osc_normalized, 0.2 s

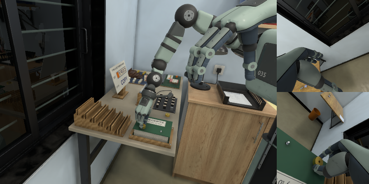R 510 -142 888, 0 0 -100, 61 80 0, 9, tips 12 25 104, 13 56 105, 6 37 55, -9 34 50. L 492 242 1245, 0 0 -100, -100 0 0, 81, tips 13 10 103, 18 -89 104, 3 -89 105, -11 -90 102. Base. Camera 662 471 1315, -17 -90 -40, -98 15 8

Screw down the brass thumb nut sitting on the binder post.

[-0.001, 0.002, 0.000, 0.003, 0.010, -0.660, 1.00, 0.001, -0.009, 0.001, 0.001, 0.010, 0.007, 0.000, 0.000, -0.010, 0.000, 0.003, -0.006, 0.000, 0.000, 0.000, 0.000, 0.000, 0.000, -1.00, 0.000, 0.000, 0.000, 0.000, 0.000, 0.000, 0.000, 0.000, 0.000, 0.000, 0.000, 0.000, 0.000, 0.000, 0.000]
